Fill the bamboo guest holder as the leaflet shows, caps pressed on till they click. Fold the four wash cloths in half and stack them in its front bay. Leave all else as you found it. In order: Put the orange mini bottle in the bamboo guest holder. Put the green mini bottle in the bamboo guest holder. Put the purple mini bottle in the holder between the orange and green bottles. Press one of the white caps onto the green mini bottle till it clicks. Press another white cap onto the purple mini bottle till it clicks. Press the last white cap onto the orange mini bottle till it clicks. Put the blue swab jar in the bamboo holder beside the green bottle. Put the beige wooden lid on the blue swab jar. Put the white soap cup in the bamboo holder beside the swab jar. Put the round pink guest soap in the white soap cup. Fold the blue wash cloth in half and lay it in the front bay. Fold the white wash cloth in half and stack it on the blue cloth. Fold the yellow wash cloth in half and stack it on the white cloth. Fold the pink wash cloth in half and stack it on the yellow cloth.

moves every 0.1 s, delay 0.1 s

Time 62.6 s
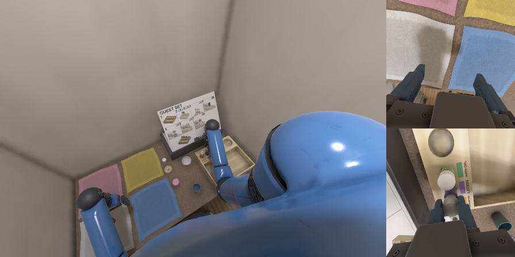C551 R525697368500600500549500413028e537653290 L406694278500600500587500549094e448655213

R501505500
R500506500
R500500500
hold
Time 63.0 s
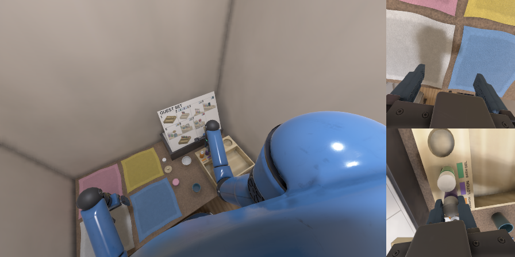C551 R526699368499600500549500413028e537653290 L406694278500600500587500549094e448655214

hold
hold
hold
R500499499
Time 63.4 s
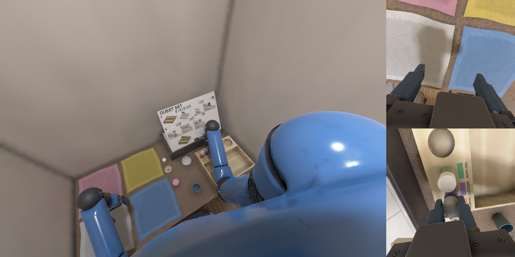C551 R525698368500600500549500413028e537653289 L406694278500600500587500549094e448655213

R500499499
R500499498
hold
hold
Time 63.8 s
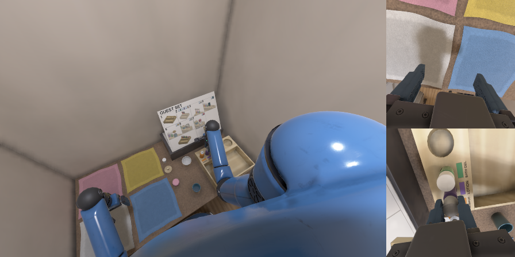C551 R526698367500600500549500413028e537653289 L406694278500600500587500549094e448655213

R500501500
R500502500
R500504499
R500506499
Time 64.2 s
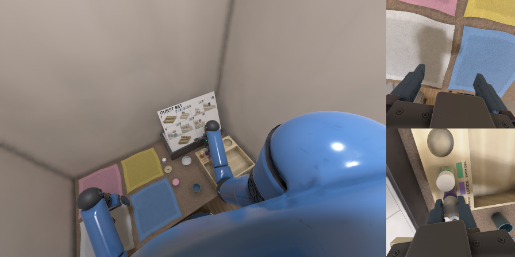C551 R525698368499600501549501413028e537653289 L406694278500600500587500549094e448655213

R500500500
hold
hold
hold
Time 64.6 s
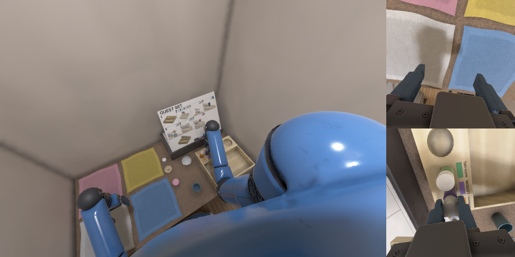C551 R525698367500600500549500413028e537653289 L406694278500600500587500549094e448655213

hold
hold
hold
R501501499
